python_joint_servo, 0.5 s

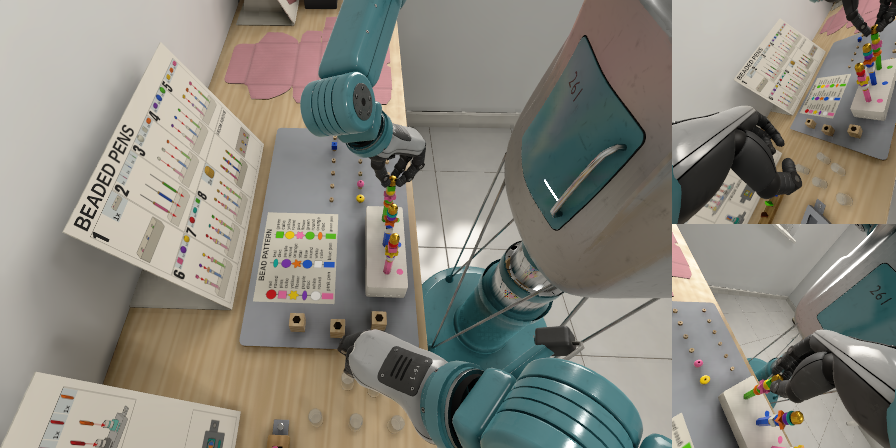R joints 92 0 -103 75 119 -100 -130, 361 -15 175, 1 -1 -100, -91 -41 0, 6, tips 15 37 124, 24 58 126, 6 58 125. L joints 84 88 -90 130 73 -45 16, 393 311 212, 0 -1 -100, -86 51 0, 13, tips 17 -27 106, 17 -66 107, 6 -44 74. Torso joints 359. Base. Camera 438 398 660, 2 -55 -84, -100 -3 -1
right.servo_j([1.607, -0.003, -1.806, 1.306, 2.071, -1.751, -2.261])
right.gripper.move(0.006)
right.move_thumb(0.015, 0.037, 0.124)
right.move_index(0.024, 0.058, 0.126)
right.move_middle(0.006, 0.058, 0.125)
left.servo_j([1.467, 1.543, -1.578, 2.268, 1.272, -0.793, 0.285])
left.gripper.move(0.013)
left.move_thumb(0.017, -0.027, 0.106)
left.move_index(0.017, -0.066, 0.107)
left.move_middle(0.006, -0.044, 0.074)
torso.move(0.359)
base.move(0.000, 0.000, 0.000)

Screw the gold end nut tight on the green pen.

right.servo_j([1.603, 0.302, -1.780, 1.547, 2.186, -1.260, -1.534])
right.gripper.move(0.000)
right.move_thumb(0.017, 0.048, 0.121)
right.move_index(0.023, 0.052, 0.124)
right.move_middle(0.006, 0.053, 0.123)
left.servo_j([1.471, 1.545, -1.574, 2.271, 1.276, -0.797, 0.284])
left.move_thumb(0.017, -0.028, 0.106)
left.move_middle(0.006, -0.044, 0.073)
torso.move(0.358)
